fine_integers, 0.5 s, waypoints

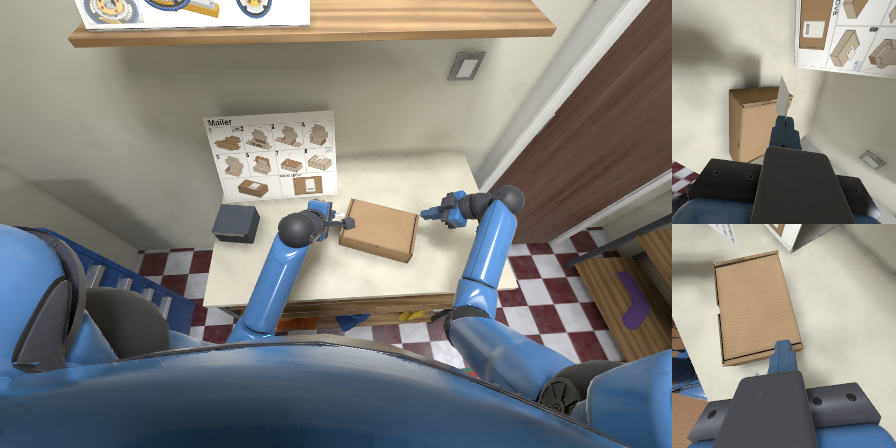R 565 -202 136, 21 61 -76, 97 -23 8, 0. L 493 89 190, 67 -19 -72, 73 -5 68, 0. Base. Head 8 60. Camera 104 22 825, 49 6 -87, 14 -99 1
56461,-20170,13575,-20486,-16774,-8254,0,49260,8942,18963,18303,16184,5252,26,0,0,0,1382,10481

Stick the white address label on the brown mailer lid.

56434,-20160,13336,-20476,-16771,-8265,0,53003,-8102,18213,18259,14786,5532,0,-17,-5,0,1368,10481
